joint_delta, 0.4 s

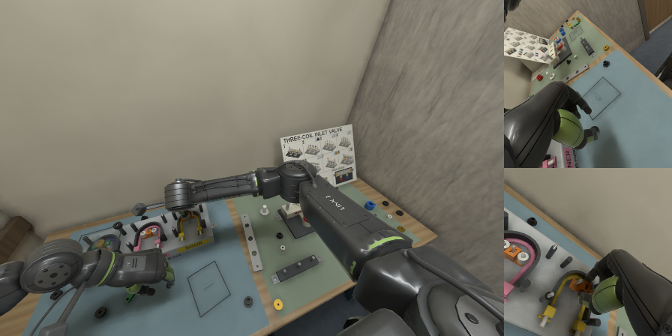R joints 80 10 -92 87 43 -79 83, 541 43 949, 0 0 -100, 100 0 0, 5, tips 16 33 124, 16 60 125, 7 45 62, -10 43 56, -22 42 51. L joints 80 61 -96 126 97 -48 -32, 331 128 954, -1 0 -100, 0 100 0, 13, tips 15 -27 124, 15 -67 125, 6 -44 74, -10 -40 66, -21 -39 60. Torso joints 472. Base. Camera 104 -30 1454, 73 -30 -61, -37 -93 0

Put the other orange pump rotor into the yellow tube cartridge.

R484495474486483526517495t501515495i502484494m500500500r500500500l500500500 L500500500500500500500499t500500500i500500500m500500500r500500500l500500500 B500500500
